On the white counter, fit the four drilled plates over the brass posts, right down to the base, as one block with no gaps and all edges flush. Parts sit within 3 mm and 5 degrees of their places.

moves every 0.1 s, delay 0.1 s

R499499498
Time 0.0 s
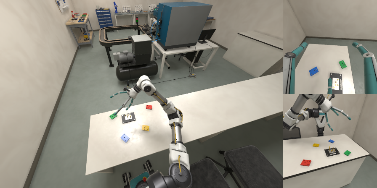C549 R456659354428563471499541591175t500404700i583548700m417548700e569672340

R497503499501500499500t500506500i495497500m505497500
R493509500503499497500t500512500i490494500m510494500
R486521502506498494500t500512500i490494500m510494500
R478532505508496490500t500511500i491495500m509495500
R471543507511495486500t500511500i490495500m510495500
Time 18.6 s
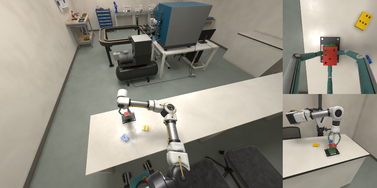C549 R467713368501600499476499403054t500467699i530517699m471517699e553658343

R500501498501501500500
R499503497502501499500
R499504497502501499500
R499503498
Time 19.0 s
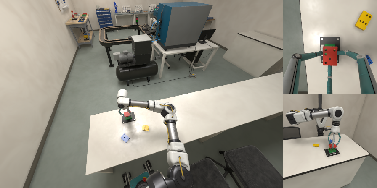C549 R467714368501600500475500403054t500467699i530517699m470516699e553659343

R500502499
R500502499
R500502499
R499503498i489491498m511494498
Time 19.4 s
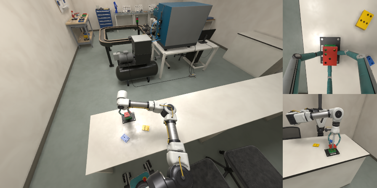C549 R467715368501600501474501403054t500467699i530517699m470516699e553659343

hold
hold
hold
hold
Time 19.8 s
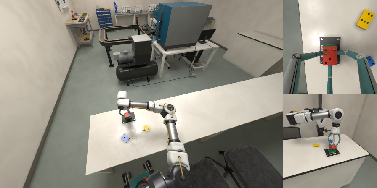C549 R467717367501600501474501403054t500467699i531517700m471517699e553660343

R500503499
R500508499
R500514499
R500518499
R500518499
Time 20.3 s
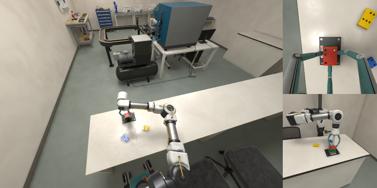C549 R467720368501600501474501403055t500467699i531517700m471517699e553661343

R500516499e504507499
R500511499e502504500
R500508499e502503500
hold
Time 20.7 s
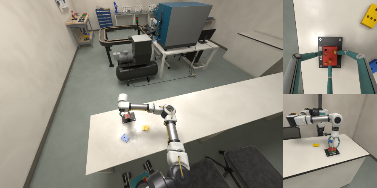C549 R467725368501600501475501403055t500467699i531517700m471517699e554664343

hold
Ri488492497m509493498
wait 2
Rt500504499i494496499m505496499
Rt500499500i501500500m501500500
Rm499501500
Rt500499500i501501500m499501500
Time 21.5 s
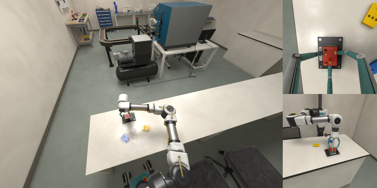C549 R467726368501600501475501403057t500466699i531518700m470517699e554664343

Rt500498500i502501500m498501500
Rt500497500i503501500m498501500
Rt500491500i507504500m493504500
Rt500487500i510506500m489506500
hold
